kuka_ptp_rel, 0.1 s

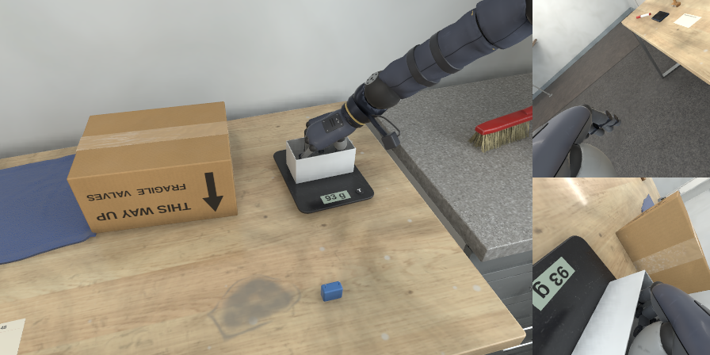R joints -8 102 -53 67 29 19 60, 336 -782 35, 2 -33 -94, 100 2 1, 47, tips 15 4 124, 15 89 126, 6 44 67, -10 42 60, -21 40 54. L joints 100 8 -81 112 66 -104 99, 436 -64 281, 0 0 -100, -100 0 0, 96, tips 15 12 123, 21 -106 124, 4 -106 125, -13 -107 122, -28 -104 102. Torso joints 761. Camera 590 -92 619, -14 -75 -65, -97 23 -5

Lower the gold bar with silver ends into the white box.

R: GRIP(32.6)
R: SET_thumb({thumb_x -0.1, thumb_y -2.1, thumb_z -0.1})
R: SET_index({index_x -0.1, index_y 2.8, index_z 0.3})
